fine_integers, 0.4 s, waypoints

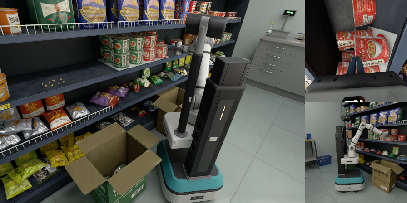R 718 86 946, 65 76 -4, -2 -3 -100, 3. Base. Camera -870 520 1330, 84 -17 -52, -16 -98 8
71849,8613,94638,-15319,5675,-5466,345,0,0,0

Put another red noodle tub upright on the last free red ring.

73721,9162,93878,-15087,4877,-4930,0,14,5,-4
